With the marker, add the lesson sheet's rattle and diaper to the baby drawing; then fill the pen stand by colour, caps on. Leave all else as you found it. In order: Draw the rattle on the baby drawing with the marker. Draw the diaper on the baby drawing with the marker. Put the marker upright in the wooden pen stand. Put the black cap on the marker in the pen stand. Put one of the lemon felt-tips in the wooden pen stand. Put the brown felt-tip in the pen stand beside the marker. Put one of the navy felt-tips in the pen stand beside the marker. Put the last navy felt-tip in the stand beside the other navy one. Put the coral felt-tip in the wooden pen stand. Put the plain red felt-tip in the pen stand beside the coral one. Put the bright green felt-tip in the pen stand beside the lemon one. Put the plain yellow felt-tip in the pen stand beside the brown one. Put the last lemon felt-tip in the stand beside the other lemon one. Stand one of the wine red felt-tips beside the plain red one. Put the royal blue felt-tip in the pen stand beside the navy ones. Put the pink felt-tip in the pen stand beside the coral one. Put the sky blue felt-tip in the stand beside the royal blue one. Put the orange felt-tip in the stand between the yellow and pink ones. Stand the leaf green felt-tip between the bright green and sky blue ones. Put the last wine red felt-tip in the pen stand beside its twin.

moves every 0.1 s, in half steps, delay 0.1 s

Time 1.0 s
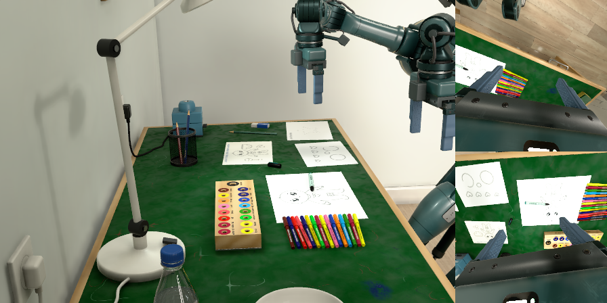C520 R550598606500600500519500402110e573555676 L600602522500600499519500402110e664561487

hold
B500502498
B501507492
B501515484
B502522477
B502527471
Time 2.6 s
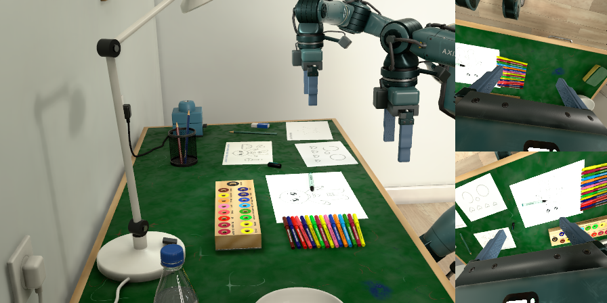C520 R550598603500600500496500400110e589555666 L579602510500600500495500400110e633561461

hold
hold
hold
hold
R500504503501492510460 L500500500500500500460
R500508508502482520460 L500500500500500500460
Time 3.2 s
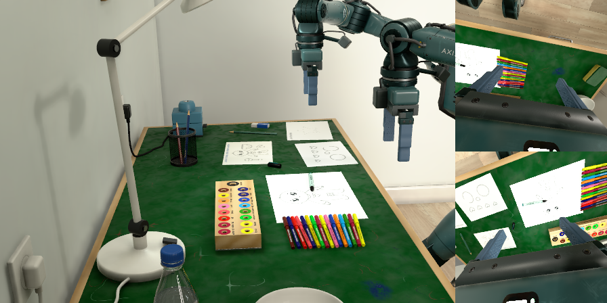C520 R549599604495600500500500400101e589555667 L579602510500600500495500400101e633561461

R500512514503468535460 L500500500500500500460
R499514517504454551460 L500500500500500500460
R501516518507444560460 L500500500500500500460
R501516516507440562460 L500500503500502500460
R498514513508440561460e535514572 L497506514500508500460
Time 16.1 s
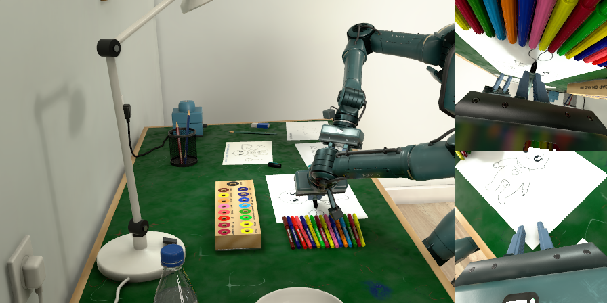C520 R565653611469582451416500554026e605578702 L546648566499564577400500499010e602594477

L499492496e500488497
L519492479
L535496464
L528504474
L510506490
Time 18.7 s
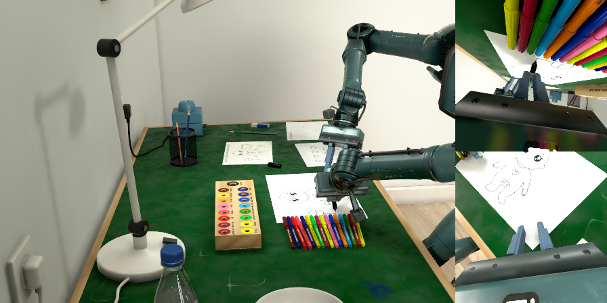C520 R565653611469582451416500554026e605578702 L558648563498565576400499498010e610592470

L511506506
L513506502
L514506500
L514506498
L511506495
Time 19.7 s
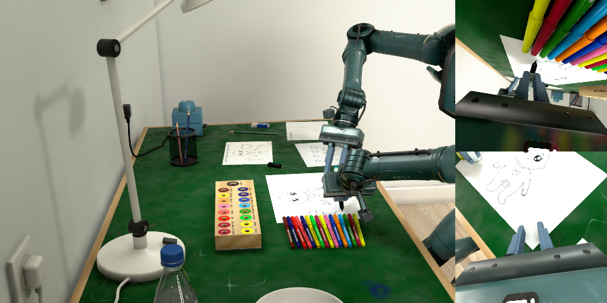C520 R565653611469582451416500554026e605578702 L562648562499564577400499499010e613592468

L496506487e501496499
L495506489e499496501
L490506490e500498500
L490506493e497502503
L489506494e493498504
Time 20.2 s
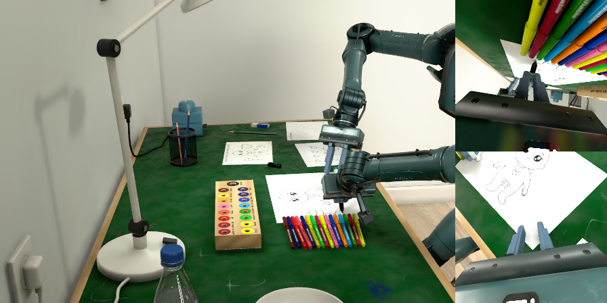C520 R565653611469582451416500554026e605578702 L561648560499564577400500499010e613592468

L487506498e493500504
L486506500
L487506504
L489506505
L491506508
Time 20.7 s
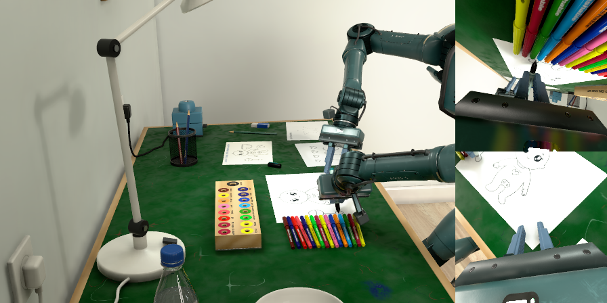C520 R565653611469582451416500554026e605578702 L559648560499564577400500499010e611592469

L493506510
L497506511
L498506513
L494506508
L487506504
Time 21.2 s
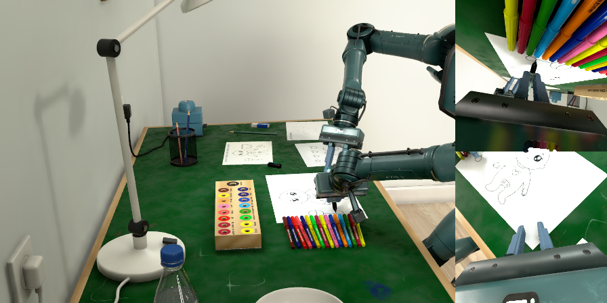C520 R565653611469582451416500554026e605578702 L558648562499564576400500499010e609592470

L483506502
L482506501
L480506499
L479506498
L477506499
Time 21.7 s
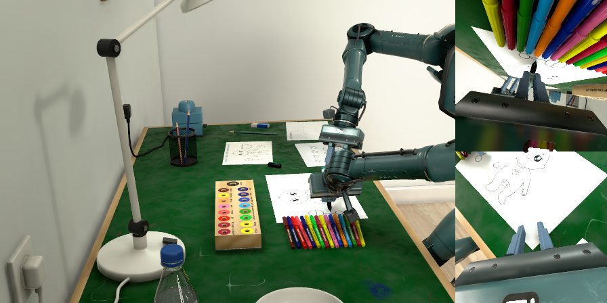C520 R565653611469582451416500554026e605578702 L554648562499564577400500499010e607593472

L480506499
L489502500
L494496503
L492490518
L486486541
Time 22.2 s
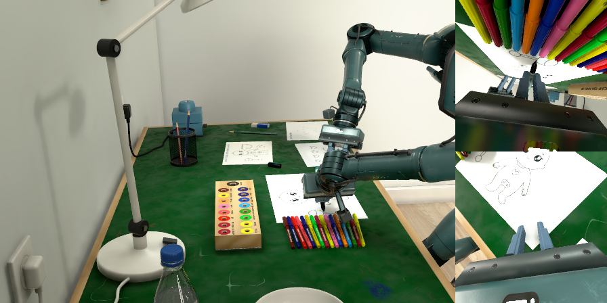C520 R565653611469582451416500554026e605578702 L551648563499564577400500499010e605593474

L477490566e453490541
L470496585
L469500595
L469500595
L469500595e448502576
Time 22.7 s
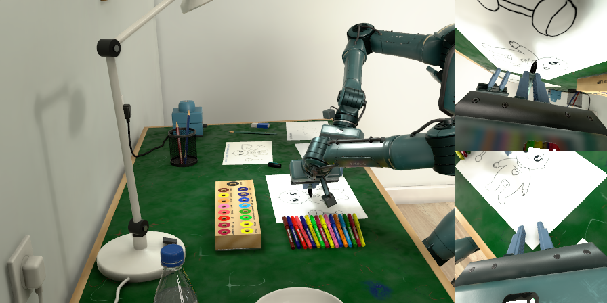C520 R565653611469582451416500554026e605578702 L543646586499564577400500499010e591593489

L470500594e452502581
L475500576e465500565
L483500552
L491506525
L497512508
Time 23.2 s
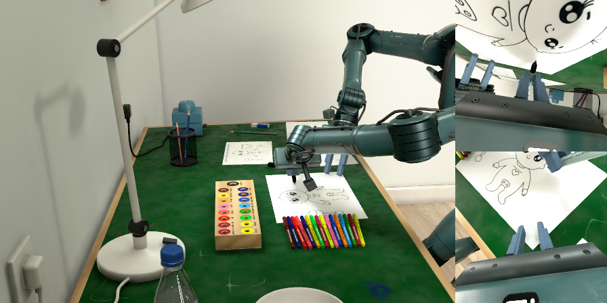C520 R565653611469582451416500554026e605578702 L538646603499564577400500499010e583594504

L499514499
L499510499
L500506500
L500506500
hold
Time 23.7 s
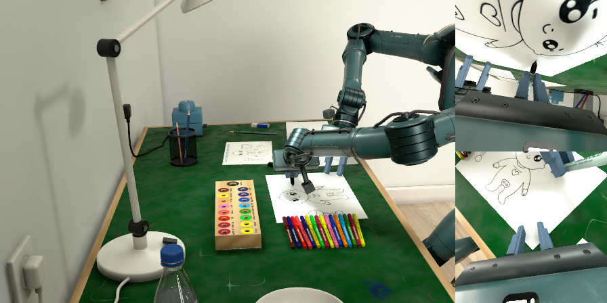C520 R565653611469582451416500554026e605578702 L537648603499564577400500498010e583595504

L500508500
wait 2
L501506507
L501506516
L501506521
L502504523
L501504521
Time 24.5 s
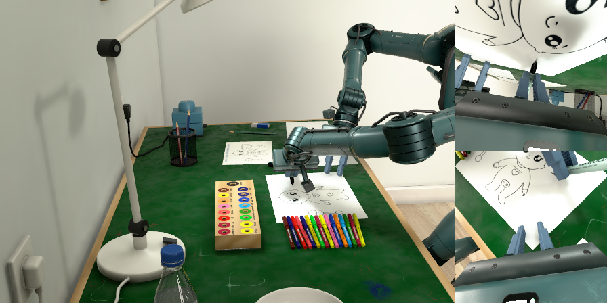C520 R565653611469582451416500554026e605578702 L538648606499565576400500499010e582595507

L499504523
L499504520
L499502520
L501502521
L501502521e495494515
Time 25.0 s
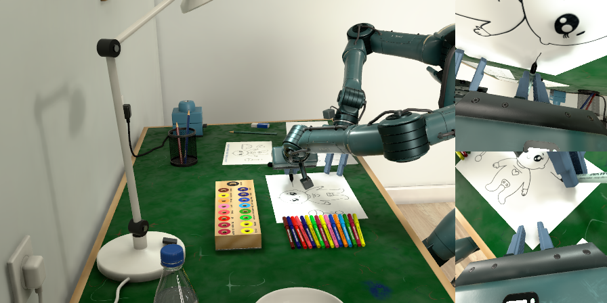C520 R565653611469582451416500554026e605578702 L538649612499564576400500499010e581596511

L499502520
L499502520
L498502518
L499502520
L501502521
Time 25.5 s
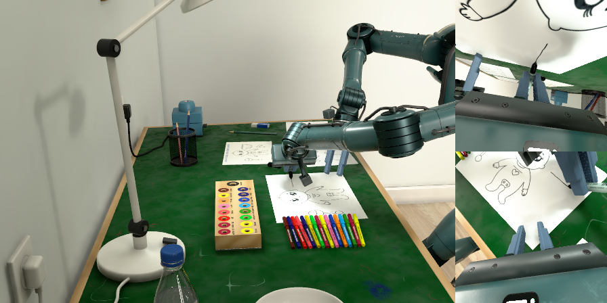C520 R565653611469582451416500554026e605578702 L538649617499564576400500499010e580595516

L499502517
L495502510
L493502501
L493502493
L493502484
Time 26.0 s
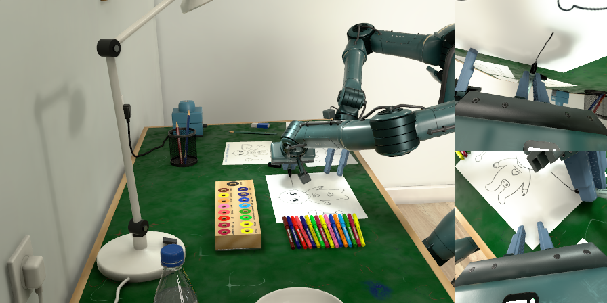C520 R565653611469582451416500554026e605578702 L537649619499564577400500499010e579596518

L496502479
L499502479
L498502480
L498502480
L499502482
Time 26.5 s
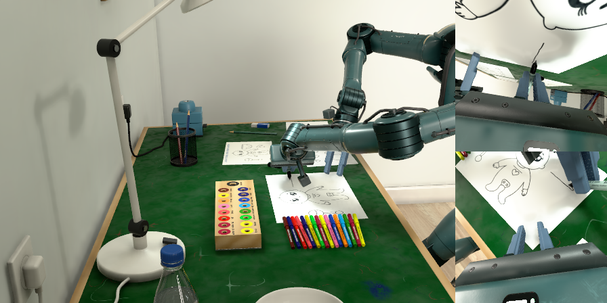C520 R565653611469582451416500554026e605578702 L536649614499564577400500498010e580596513

L499502482
L498502480e503494486
L499502479
L501502480
L499502482
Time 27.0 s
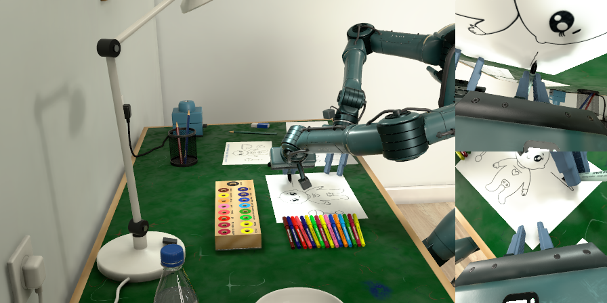C520 R565653611469582451416500554026e605578702 L536649608499564577400500498010e581596509

L501502483
L501502480
L501502480
L501502483
L507502487
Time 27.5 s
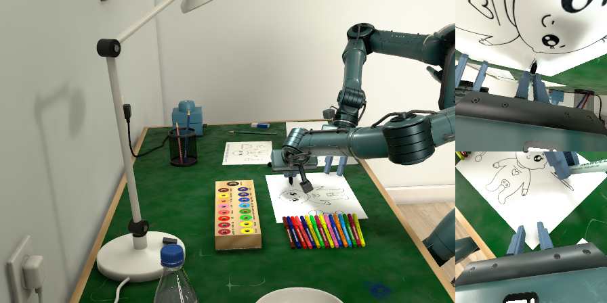C520 R565653611469582451416500554026e605578702 L537649604499564577400500499010e583596505

L514502492
L519502493
L519502493
L517502495
L517502498
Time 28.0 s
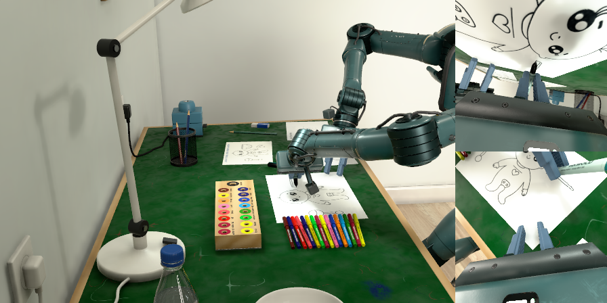C520 R565653611469582451416500554026e605578702 L540649602499564576400500498010e584595502

L516502499
L513502502e500494497
L514502506e500490497
L517502509
L517502512
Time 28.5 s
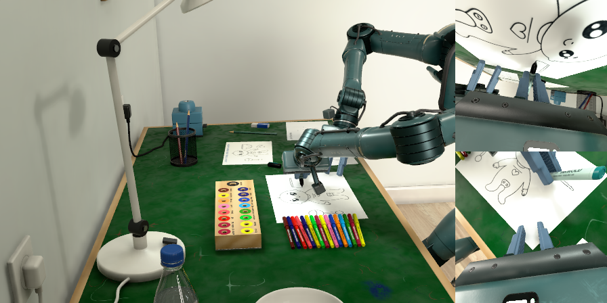C520 R565653611469582451416500554026e605578702 L545649602499565576400500499010e585593500

L515502513
L512502516
L511502517
L509502519
L508502520
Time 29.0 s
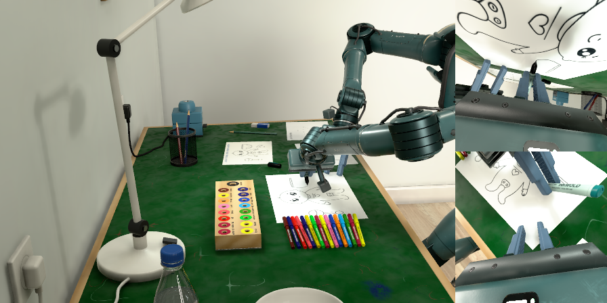C520 R565653611469582451416500554026e605578702 L548649606499565576400500498010e584592502

L505500520
L505500520
L502500520
L499500520
L498500518
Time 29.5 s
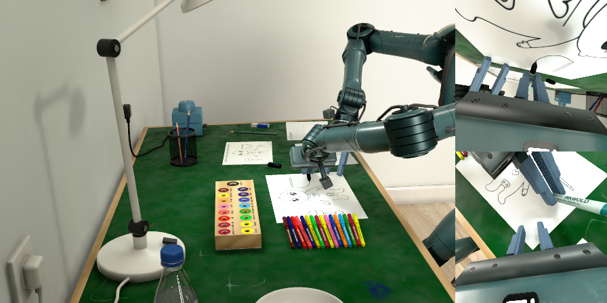C520 R565653611469582451416500554026e605578702 L549649611499565576400500499010e582592506

L497500520
L495500518
L494500520
L491502517e495498515
L490502515e494502520
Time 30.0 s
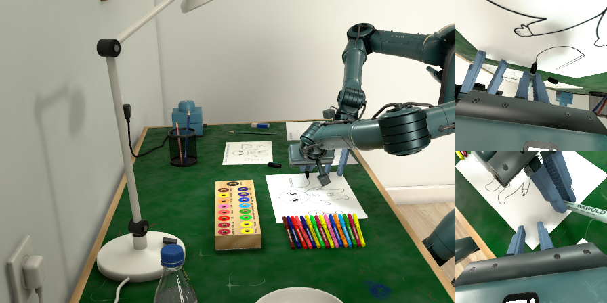C520 R565653611469582451416500554026e605578702 L548649616499564576400500498010e581592510

L488502514e497502514
L485502514e495506518
L485502514e497508517
L484502512e497510517
L486502508e497506514
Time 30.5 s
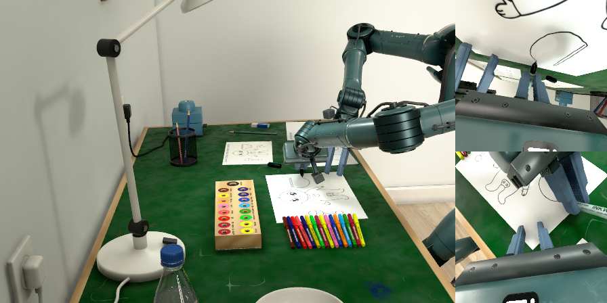C520 R565653611469582451416500554026e605578702 L544649619499565576400500499010e580593515

L487502507e498504510
L486502502e500504506
L487502501e500506506
L484502498e498504507
L480502497
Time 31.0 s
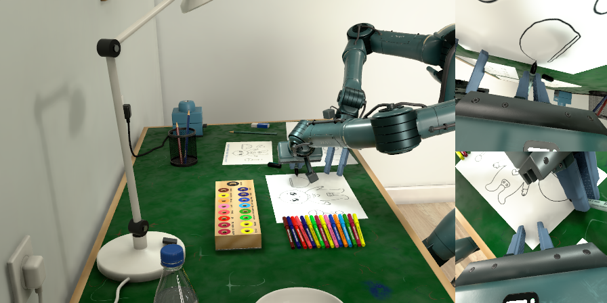C520 R565653611469582451416500554026e605578702 L541649620499564576400500498010e579594517

L479502495
L482502495
L489496497
L499492499
L521492502
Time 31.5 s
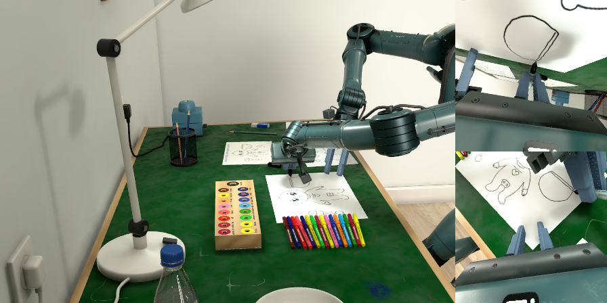C520 R565653611469582451416500554026e605578702 L538648619499564576400500499010e579595518

L541498506
L534504504
L513506502
L500506500
L499506501
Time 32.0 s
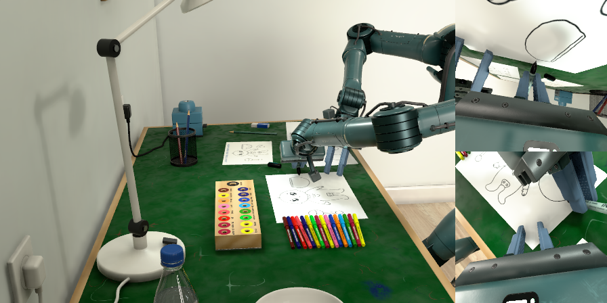C520 R565653611469582451416500554026e605578702 L544649620499564576400500498010e579594515

L500504500
hold
hold
L497504497
L493506493
L492508488
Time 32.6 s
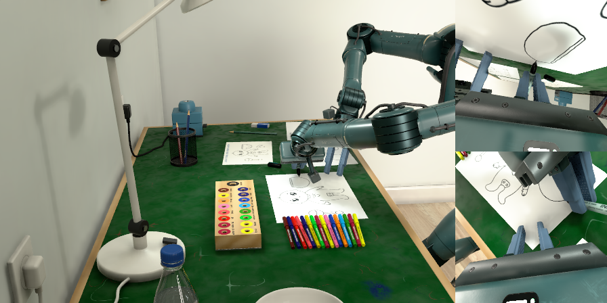C520 R565653611469582451416500554026e605578702 L543649620499564577400500499010e580594515

L493508487
L496508487
L498508486
L502508484
L505508485
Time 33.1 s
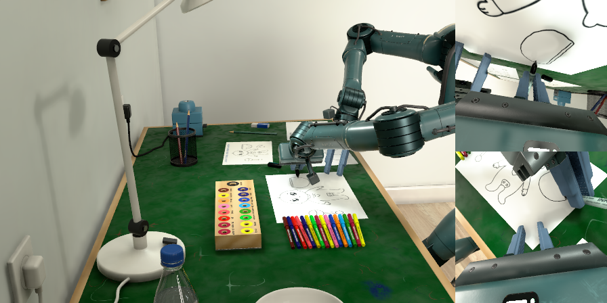C520 R565653611469582451416500554026e605578702 L543649617499564577400500498010e580595513

L509508486
L510508488
L513508490e502492490
L513508493e500490494
L514508495
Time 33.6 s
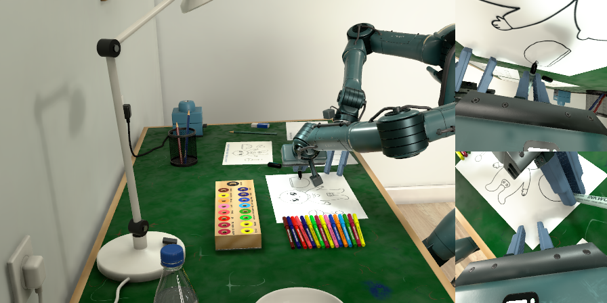C520 R565653611469582451416500554026e605578702 L544649615498564577400499498010e581593510

L517508498
L520508501
L520506503
L513502505
L507498499
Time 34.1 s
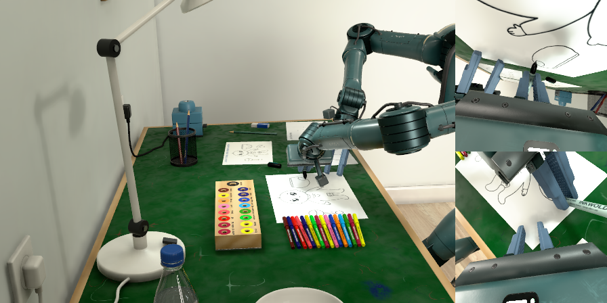C520 R565653611469582451416500554026e605578702 L548649614498565576400499498010e581591509

L502496476
L500496456
L501502466
L500508489
L500508500
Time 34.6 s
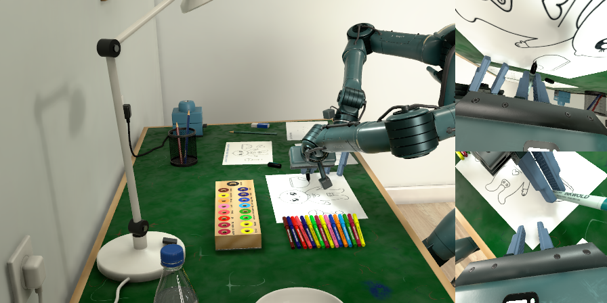C520 R565653611469582451416500554026e605578702 L549649608499564577400500498010e583592503

L499506499
L494508500
L490508501
L484508501
L482508498
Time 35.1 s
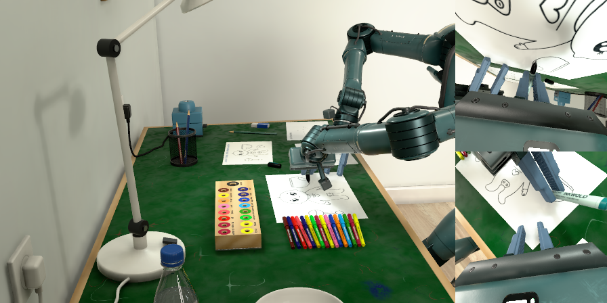C520 R565653611469582451416500554026e605578702 L548649608499564577400500499010e583593504

L482508495
L480508494
L482508492
L485508490
L488508487
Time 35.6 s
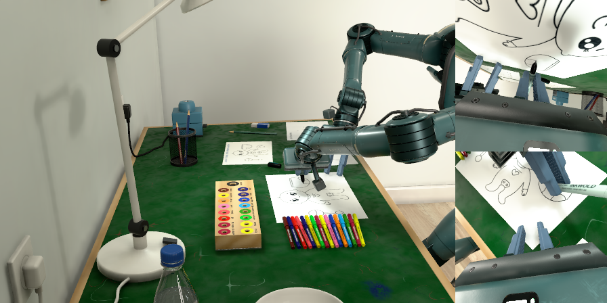C520 R565653611469582451416500554026e605578702 L544649607499564577400500499010e583595504

L490508487e502498496
L492508486e500496497
L495508486
L498508486
L500508486
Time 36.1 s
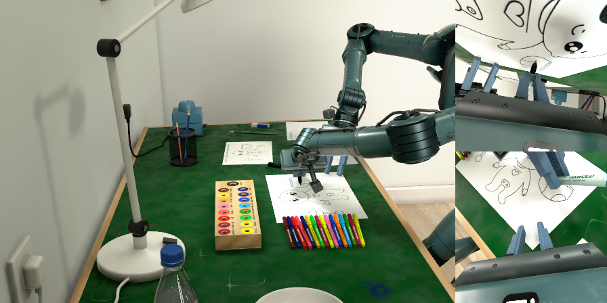C520 R565653611469582451416500554026e605578702 L543649604499564577400500499010e584594503

L502508487
L505508490
L507508490
L509508492
hold
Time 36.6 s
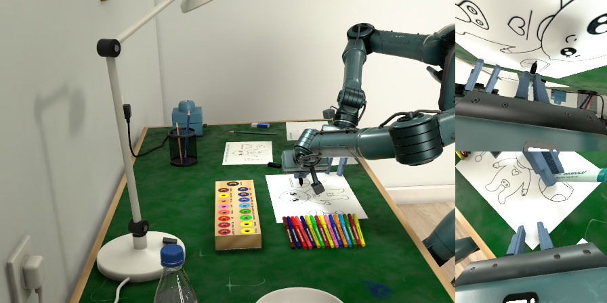C520 R565653611469582451416500554026e605578702 L543649602498564577400499498010e585594501

hold
hold
L503500500
L501490499500502500500
R500506506 L496470498500502508500
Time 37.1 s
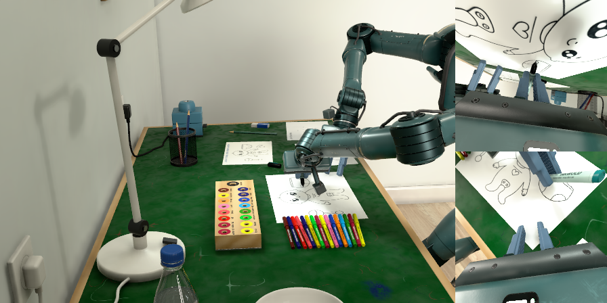C520 R565653611469582451416500554026e605578702 L544648602499564577400499499010e585594500

R500506511 L490454495499506520500
R501506518 L480446491497510538500
R501504521 L472444485497514555500e508462479
R501496518 L468444483494516563500e509456478
R500484514501502499500 L467446482492518568500e512458478
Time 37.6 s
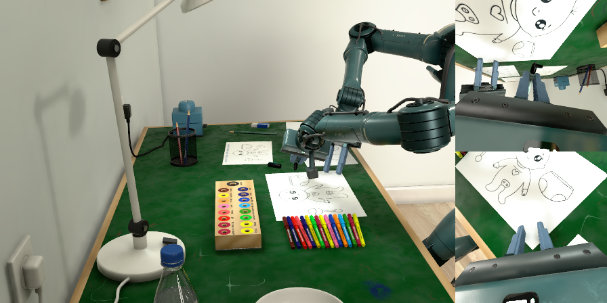C520 R565653615469582452416500554026e607577705 L538633599479562576411456511010e586584495

R494468508500508494500 L467450482488518569500e510452485
R487456507502516487500e500462494 L468452481484516567500e509450489
R474456511504528477500 L469456482480514566500
R466460513504540469500 L471464481478514564500
R458466517505550465500 L468470481474514566500
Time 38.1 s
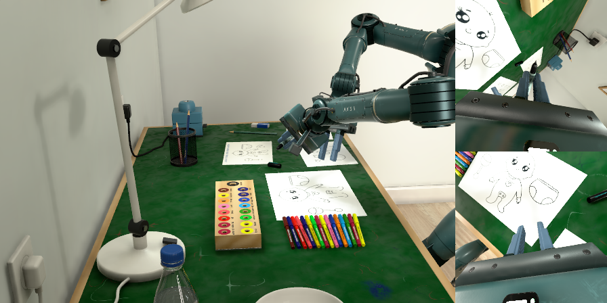C520 R560643618473587459430511570026e607569703 L530622594455554571451419531010e589573492

R456472517507556463500 L468474481470512564500
R454478518510558466500 L468480481468508563500
R456484520509558469500e472476458 L467486479466506563500
R456492520511558471500e470478454 L467492479461506561500
R456498520514560474500 L470496479459504558500
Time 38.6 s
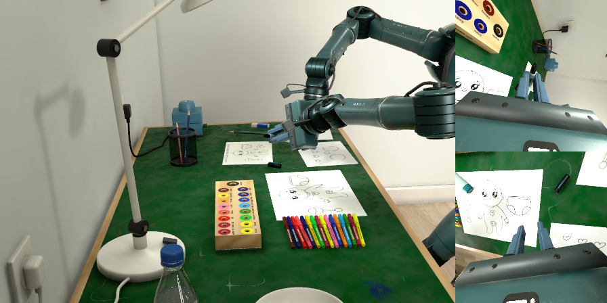C520 R547637623486597479487520597026e600563693 L520616588430541559508423563010e590579489

R454506518515560478500 L470502479456504558500
R454512518516560479500 L470506479453502555500
R457518518518560481500 L470510479450498552500
R461518517516556485500 L471514478450496549500
R471514513513542490500 L471516478450494547500e488506519
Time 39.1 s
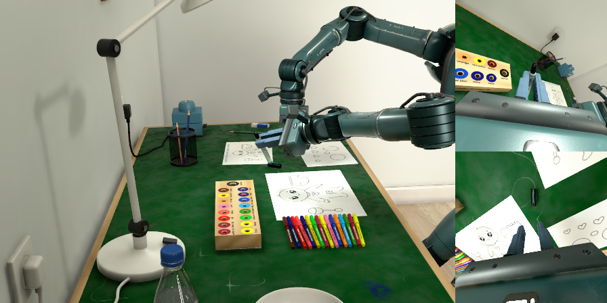C520 R536641628498600497542504591026e591563679 L512619582413525543535469589010e588584492

R481510509510526493500 L475516479452494542500
R490506504506514497500 L481510485462494533500
L488510490475496520500
L495506494487498510500
L499502499
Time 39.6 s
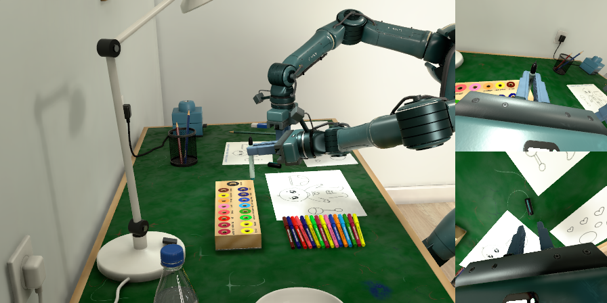C520 R534642629500600500550500587026e589564674 L508621579407515534534501594010e586585496

hold
hold
R491508505 L491498503
R481516512 L483500505
R474530519 L471502510
R468540522 L461502514
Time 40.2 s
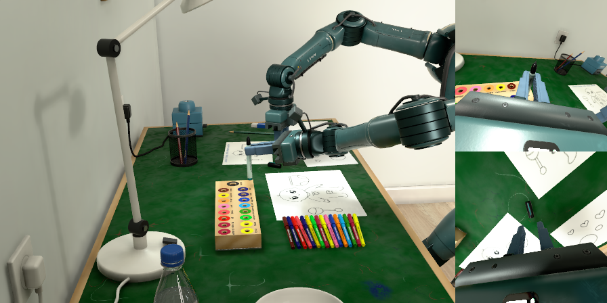C520 R532644630500600500550500587026e588567674 L506621580407515534534500594010e585585499

R475544518 L458502517500500497500
R487540510 L463506513
R494526503 L474510508
R499516501 L486518505
R500508500 L494524503
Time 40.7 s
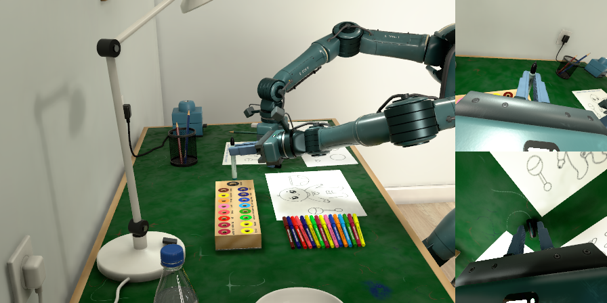C520 R527654633500600500550500587026e586573672 L497623583407516534534500594010e582587505

L499530501
R500500500 L500532500
L501530499
L501524499
L500516500
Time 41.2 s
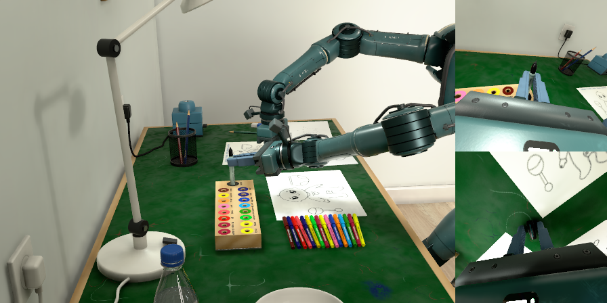C520 R527654633500600500550500587026e586573672 L496630583407516534534500594010e582593506

hold
L500502500
hold
hold
R500500500499500499474 L500500500500500500514
hold
